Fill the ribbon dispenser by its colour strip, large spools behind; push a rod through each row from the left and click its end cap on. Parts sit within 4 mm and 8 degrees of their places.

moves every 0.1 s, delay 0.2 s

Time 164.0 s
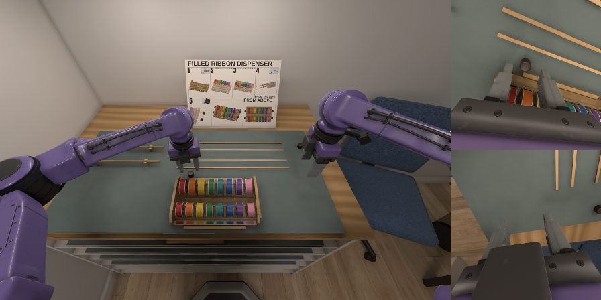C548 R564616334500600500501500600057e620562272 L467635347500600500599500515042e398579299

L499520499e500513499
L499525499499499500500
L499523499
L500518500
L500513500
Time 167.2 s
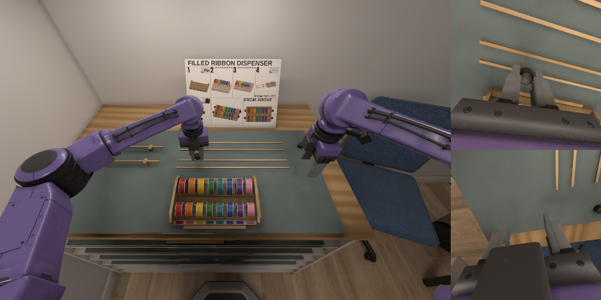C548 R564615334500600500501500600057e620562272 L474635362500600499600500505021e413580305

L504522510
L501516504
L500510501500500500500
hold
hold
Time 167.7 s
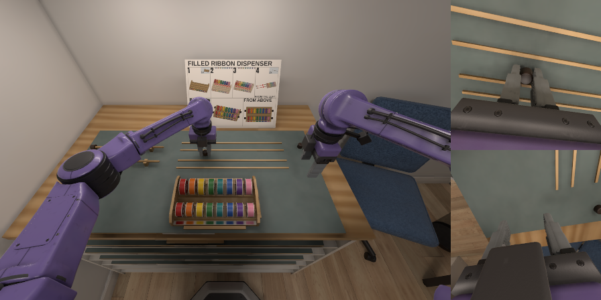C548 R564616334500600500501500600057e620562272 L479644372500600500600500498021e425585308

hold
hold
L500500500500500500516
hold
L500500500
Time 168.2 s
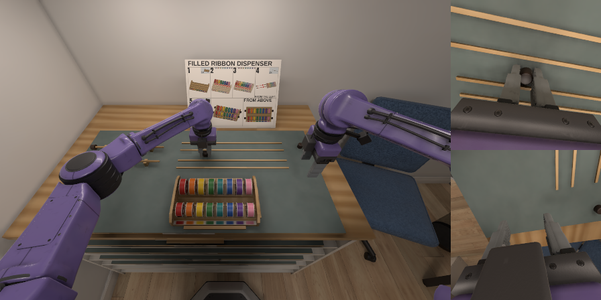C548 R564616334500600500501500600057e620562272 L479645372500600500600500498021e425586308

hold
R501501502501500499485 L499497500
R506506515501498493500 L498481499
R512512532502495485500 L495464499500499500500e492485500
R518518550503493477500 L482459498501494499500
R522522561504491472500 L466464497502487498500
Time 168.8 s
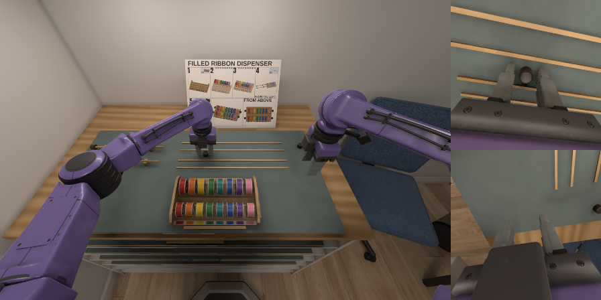C548 R564616335502600500501500600042e620562273 L479644372500600500600500498037e425585308

R524524567505490469500e455505546 L446477495503479497500
R525524569505489467500e452512544 L431488492503474497500
R525523570505489467500e448518542 L422496490503470496500e436499471
R525522569505490468500e446522537 L419499490503469496500e439501465
R521519561505491472500e451524530 L417500490503469496500e442501462
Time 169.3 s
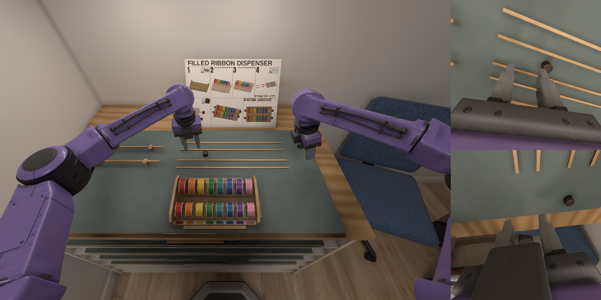C548 R573625359537593506489498599042e605562290 L464631370502600504598497517037e409579304

R517515549505492477500 L417500490503469496500e448501458
R510508530504494485500 L417500490504469496500
R505503515 L417499489504469496500
L417499489504469496500
L417499490504469496500e470500459
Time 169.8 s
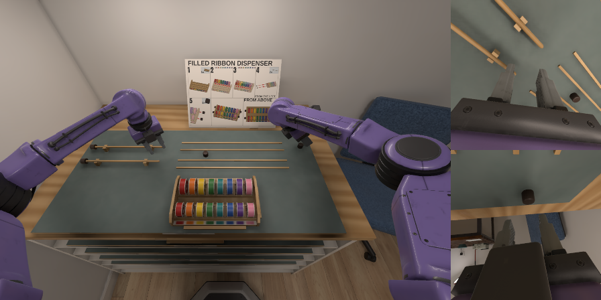C548 R582633381567573515477501597042e586571302 L431631367505599511581489557037e386579289

L417500490504469496500
L417500491504469496500
L417499490504469496500
L418499490504469496500
R501500500 L423499491504468496500
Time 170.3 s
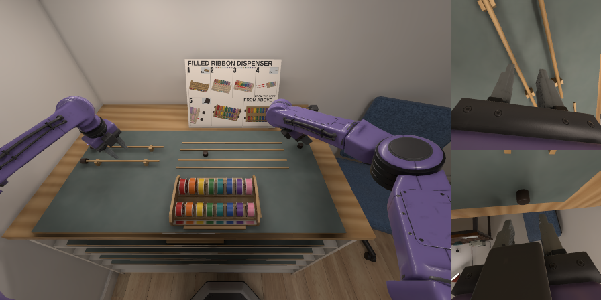C548 R582633383568571517476500597042e585571303 L397630364505598519548481586037e373578272

L430500492504469496500
L443504493503476497500
L456509494
L473508496501494500500
R500500500 L486505498
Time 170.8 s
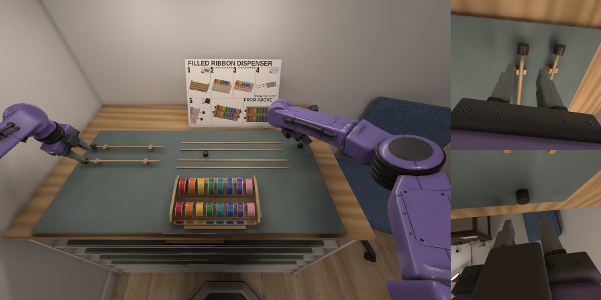C548 R583632383568571517476500597042e585571303 L369630361502597525510475596037e369577263

hold
hold
hold
R500510501 L500510503
R501520501 L500519505e503508507
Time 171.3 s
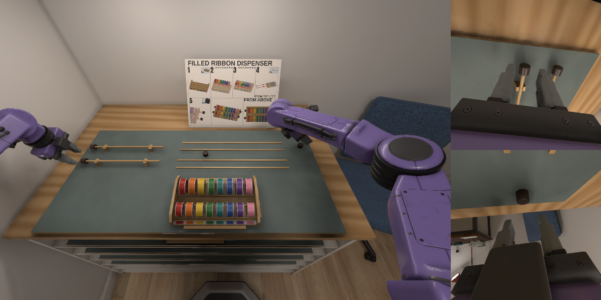C548 R583633383568571517476500597042e585571303 L360632360500597526502474596037e368577262

R501525501 L500524506
R501523501 L500522506
R500517501500500500500 L500517505500499500500
R500512500 L500511503
R500507499 L500507502
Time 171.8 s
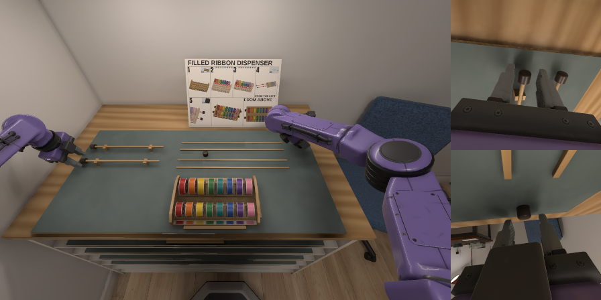C548 R583640383568571517476500597042e584574303 L360640362500597526502474597037e369579264

L500503500500500500500
L500501500
hold
R500500500500500500460 L500500500500500500463
R500500500500500500460
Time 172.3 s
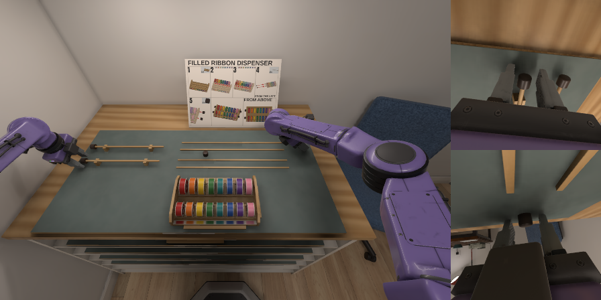C548 R583642383568571517476500597042e583576304 L360642362500597526501474597037e370580265

R500500500500500500472
R500500500
R500498500 L500498500
R500489500 L500490500
R500478500 L500480500
R500472500 L501475500
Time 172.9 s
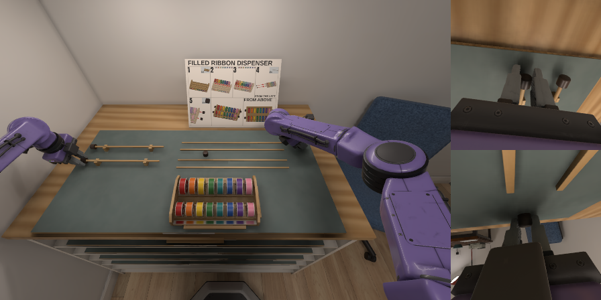C548 R583642383568571517476500597021e583576304 L360642362500597526501474597021e370580265

R500473500e505490498 L501476499
R501481500 L501484499
hold
L500497501
hold
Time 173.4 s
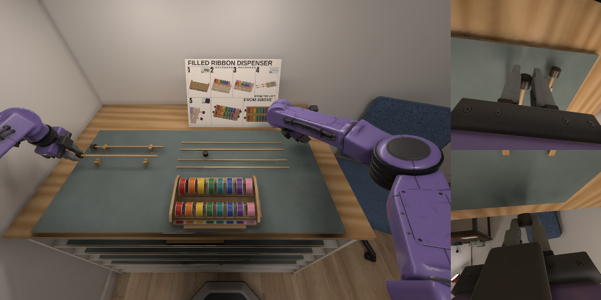C548 R583633383568571517476500597021e585571303 L360633362500597526501474597021e369578265

hold
hold
R492500490499501507500 L508500485
R484501480498502515500 L515501471
R476501470497503524500 L522501457
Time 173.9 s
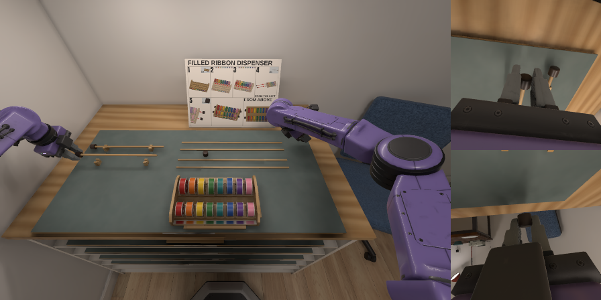C548 R583632383568571517476500597021e585571303 L360633362500597526501474597021e369578265

R472500463496504529500 L527500449
R468500460495505533500e538494479 L529500446
R466499459495505534500e539500477 L530502446
R465499458495505534500 L529505452
R465498458495504534500 L527507461
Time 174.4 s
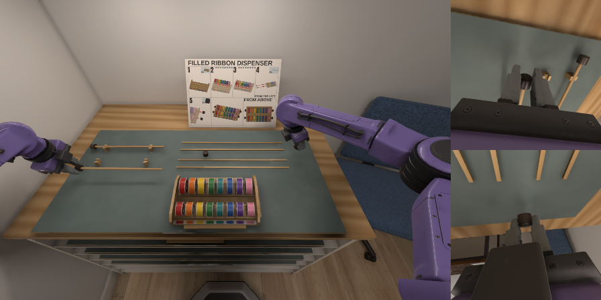C548 R572633371540591512481496598021e596568298 L369633345499596527501473596021e365576249

R465497458495504534500 L522509474
R465496459495504534500 L517511485
R465495459495504534500
R465494459495504535500e531516466 L505505498
R465494459494505535500 Le501500500
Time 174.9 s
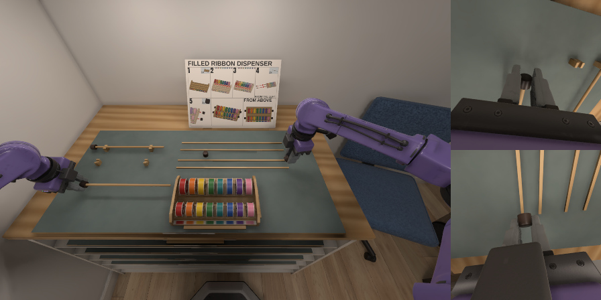C548 R558632354495600506489494599021e611570287 L378637332500597526501474597021e364575236

R465493459494505535500
R465492460495504534500
R466491461496504533500
R471491466496504529500
R478492473497503524500
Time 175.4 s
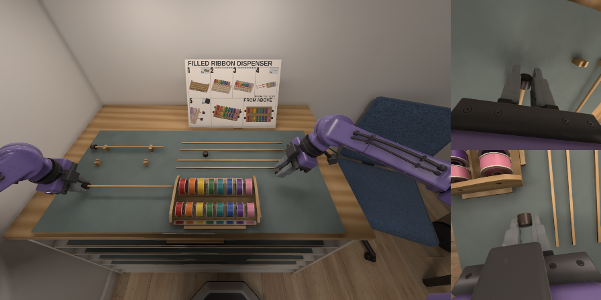C548 R543630338450587501498497600021e622575273 L378638332500597526501474597021e364575235

R487495483498502516500
hold
hold
R499500499
hold
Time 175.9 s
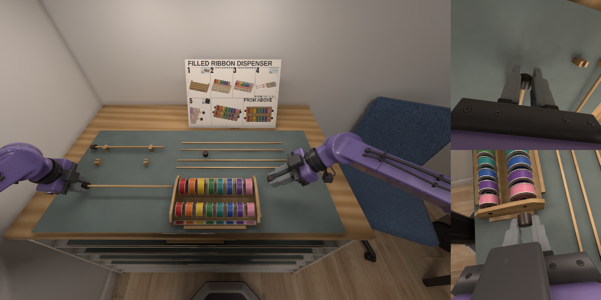C548 R536627329430571501502500600021e626578263 L378638332500597526501474597021e364575235

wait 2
L505500499500500499500
L509500499
L511500499
L510500500
L509500500
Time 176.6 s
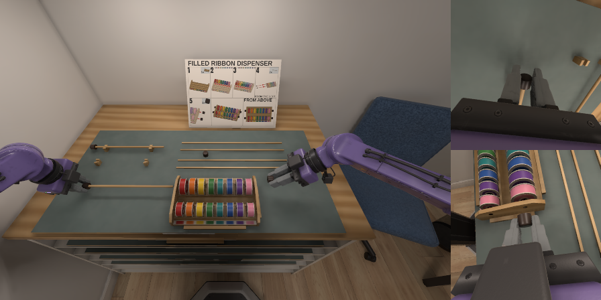C548 R536628329429571501502500600021e627578263 L380638331501597526501474597021e364575235

L507500500
L505500500
hold
hold
hold
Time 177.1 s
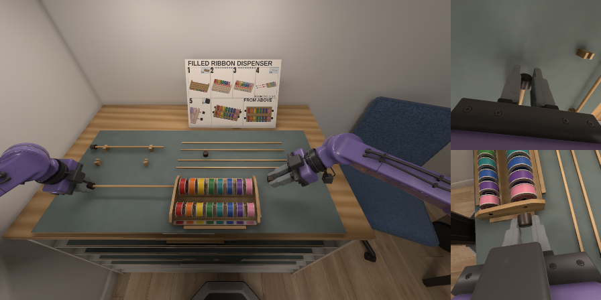C548 R536628329429571501502500600021e627578263 L383638331501597526501474597021e364575236

L509500500
L519500500
L533500500
R500500500 L544500500
L551499500
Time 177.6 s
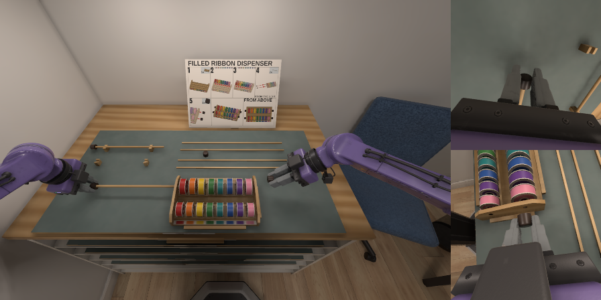C548 R536628329429571501502500600021e627578263 L387638331501597526501474597021e364575237

L554499500
L555499499500501499500
L555500499
L555500499
L555500500e507508535
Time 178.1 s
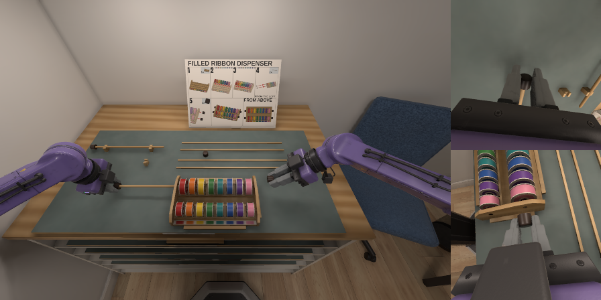C548 R536628329429571501502500600021e626578263 L407638331501597526501474597021e364576244

L555500500e510510537
L555500500
L555500499
L554500499
L548499499
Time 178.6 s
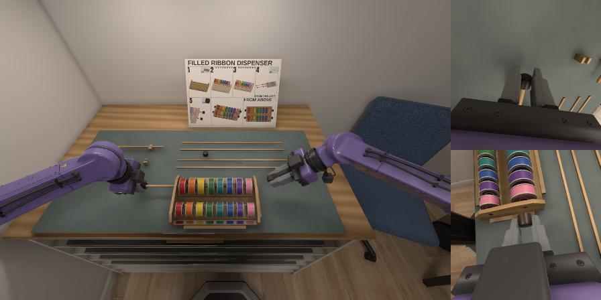C548 R536627329429571501502500600021e626578263 L428637331501597526502474597020e367579258

L541499499
L531500499
L524500500
L518500500
L515500500
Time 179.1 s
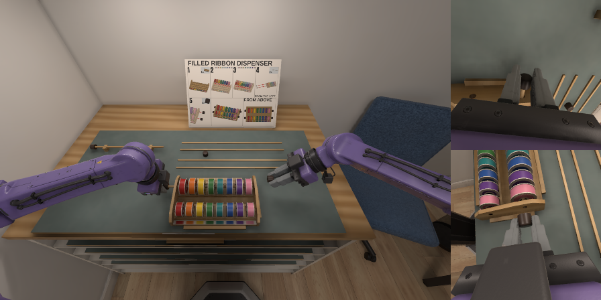C548 R536627329429571501502500600021e626578263 L446638330501597526502474597021e373581273

L510500500e506504508
L507500500
hold
hold
hold
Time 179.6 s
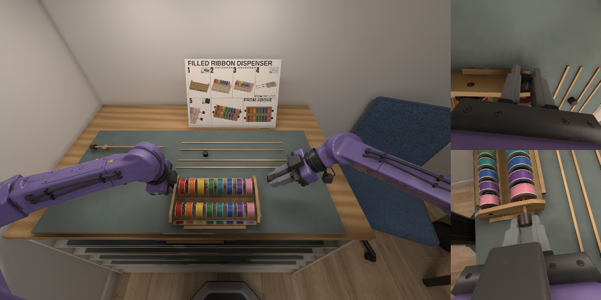C548 R536627329429571501502500600021e626578263 L452638330501597526502474597021e377582278

hold
L501499500
L502499500
hold
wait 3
R500512500
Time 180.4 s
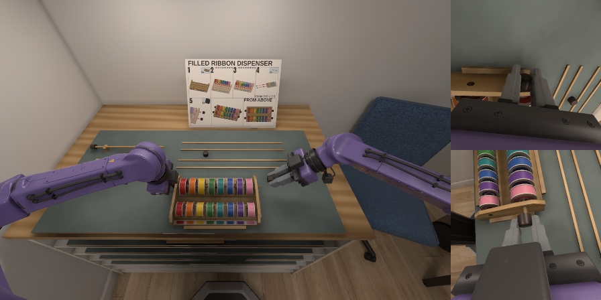C548 R536627329429571501502500600021e627578263 L453638330501597526502474597021e377582278

R499523499
R497531499
R495529499e496511506
R492521500
R490512500
R490505500
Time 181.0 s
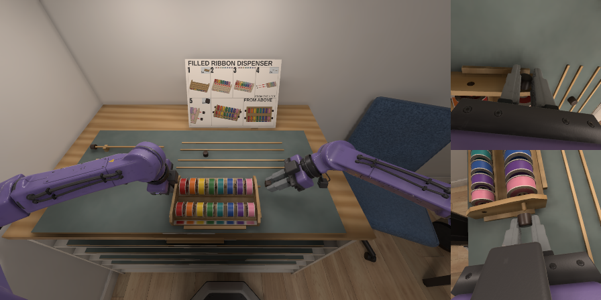C548 R535634329429571501501500600021e626581264 L453638330501597526502474597021e377582278

R491502500
R492501500
R492500500
hold
hold
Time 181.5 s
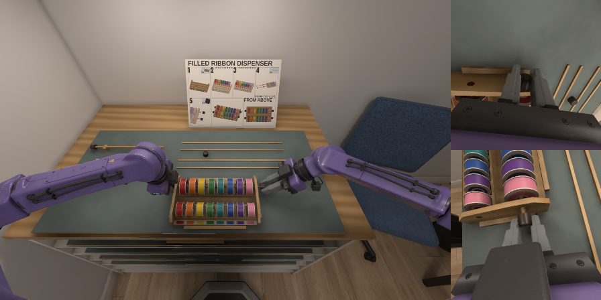C548 R531639329429571501502500600021e624582267 L453638330501597526502474597021e377582279

hold
hold
R500500500500500500510
hold
hold
hold
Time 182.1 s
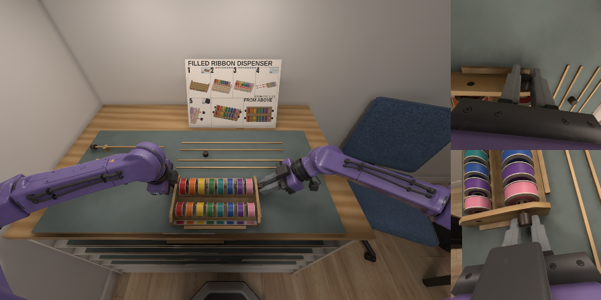C548 R530639329429571501502500600022e624582268 L453638330501597526502474597021e377582279

R504500500
R511500499
R517500500
R518499500
R514499500
hold
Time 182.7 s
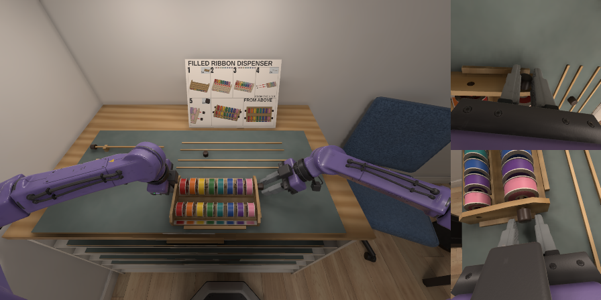C548 R532639329429571501502500600031e625582266 L453638330501597526502474597021e377582279

hold
hold
R501500500
R501500500500500500476
hold
hold
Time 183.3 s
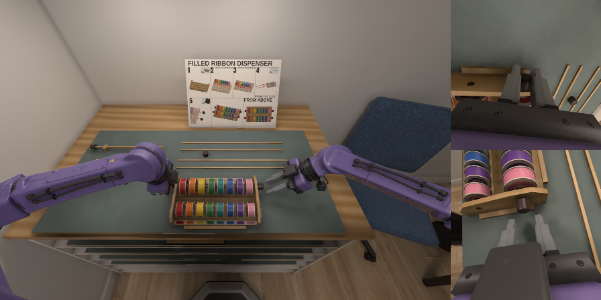C548 R536639329429571501502500600031e626582264 L453638330501597526502474597021e377582279

hold
R498500500
R493500500
R489500500 L502500500
R488500499 L504500500
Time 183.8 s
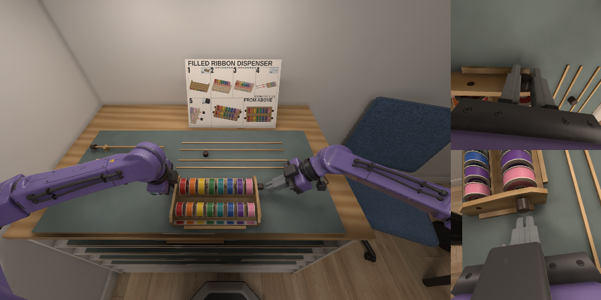C548 R535639329429571501502500600003e626582264 L453638330501597526502474597021e377582279

R489500499 L506500500
R489500500 L508499500
L508499499
R490500499
R494499499 L504500498
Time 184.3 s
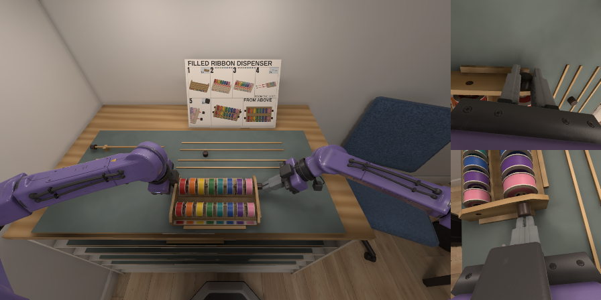C548 R532639329430571501502500600003e625582266 L453638331500597526502474597022e377582279

R499499498 L501500498
R506500499 L499500499
R512500499 L497500499
R516500500 L496500500
R515500500 L495500500
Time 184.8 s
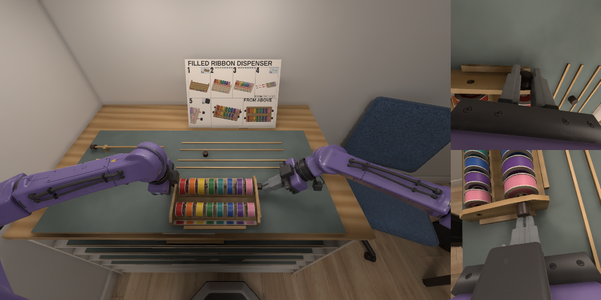C548 R533639329429571501502500600003e625582266 L454638330501597526502474597021e378582279

R509500500
hold
R501500500
hold
hold
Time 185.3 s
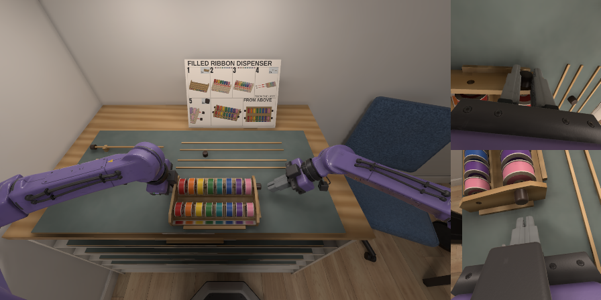C548 R537639329429571501502500600003e626581264 L453638330502597526502474597021e376581278

hold
hold
R499499500
hold
hold
L496500500500499501514
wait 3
R499490500500500500539 L496491501
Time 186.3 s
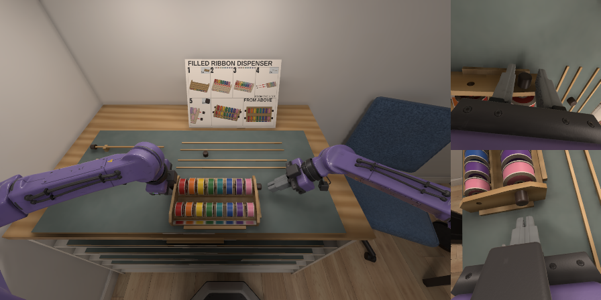C548 R537639329429571501502500600003e626581263 L452638330501597526501474597035e377581278

R499472501 L487475502
R494460504502498498500e499493503 L470465507
R486459509505495494500 L452465516
R478469513510490490500 L438474526500500500503
R475483517515485485500 L430486534e487497471
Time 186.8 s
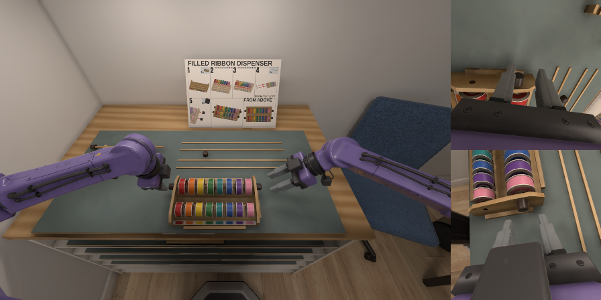C548 R536630330430571501501499600042e626579263 L446630332501597526501474597035e374579275

R473494520518481482500 L426494539e490501477
R472499522520480480500 L425499540e494503484
R469501524520480480500 L425499540500500501500
R468501525521480479500 L425500540
R466502526521480479500 L424500540
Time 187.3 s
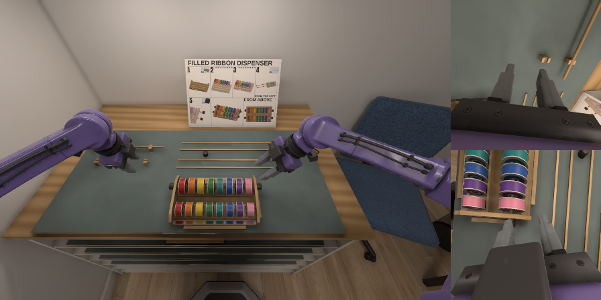C548 R526624337447585504476480595042e619576277 L418625346502597525501475597038e369577264

R466501526521479479500e457489537 L424501540
R466501527521479479500e456490533 L425501540
R466501527521480480500e454492530 L425500541
R466500527521480480500 L426501541
R466499527521480480500 L426503541
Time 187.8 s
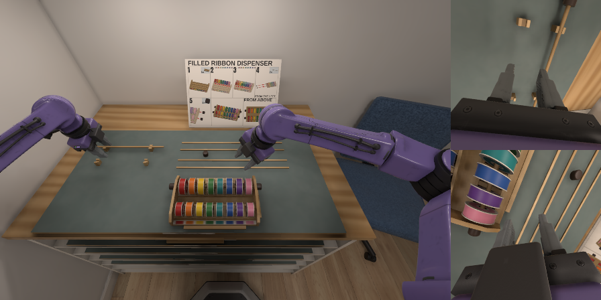C548 R513625348471594518442468575042e602571294 L388625363501597525501475597038e370577266

R466499527521479479500 L436511535e526507539
R465499528521479479500 L454522525
R465498528522479480500e451497514 L474526514
R465499527522479480500e452500511 L488520506
R466498526522479480500e455502508
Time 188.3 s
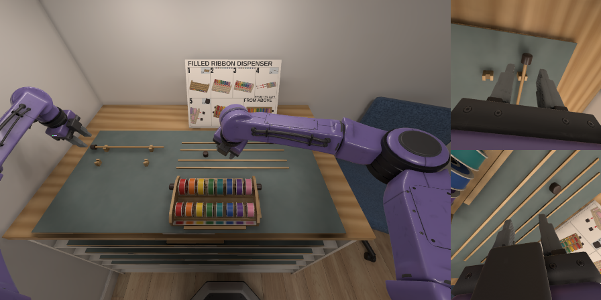C548 R498625359490592539415472545042e582567303 L362630377502597525501475597038e379579281

R468498524521479480500e460501505
R471500522520480481500e462503504
R473505521519482482500e466506502
R476514518515486486500e470510501
R481526513e477516500
